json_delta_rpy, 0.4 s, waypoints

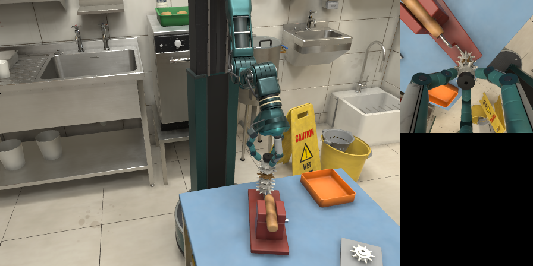R 595 -146 1029, 0 0 -100, -99 11 0, 37, tips 0 -27 152, 23 13 152, -23 13 152. Base. Camera 1274 -640 1591, -80 33 -50, 39 92 -2

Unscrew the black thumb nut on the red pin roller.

{"arm": {"position": {"x": 0.3, "y": -0.3, "z": -0.6}, "rotation": {"roll": -0.4, "pitch": 0.2, "yaw": 0.8}, "grip": 0.17, "thumb": {"thumb_x": 0.0, "thumb_y": 3.9, "thumb_z": 0.1}, "index": {"index_x": -6.2, "index_y": -3.3, "index_z": 0.0}, "middle": {"middle_x": 6.2, "middle_y": -3.3, "middle_z": 0.0}}}
